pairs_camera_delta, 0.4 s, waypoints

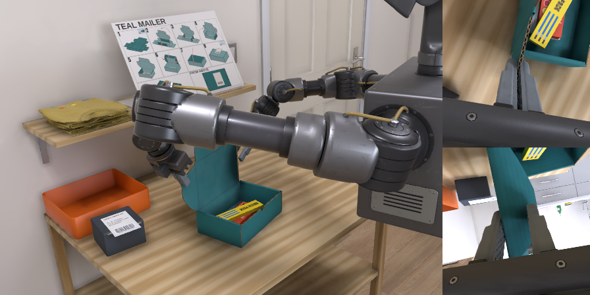R 50 27 1387, -47 75 -46, 81 17 -57, 26. L -102 93 1208, 36 63 69, 80 17 -57, 2. Camera 714, -6 -93 -37

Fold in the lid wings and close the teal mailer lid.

R: position x=-15 y=+4 z=-7 rotation rx=-0.2 ry=-0.6 rz=-0.1 grip=-26 | L: position x=+1 y=+2 z=+1 rotation rx=-0.3 ry=+0.0 rz=+0.1 grip=-2
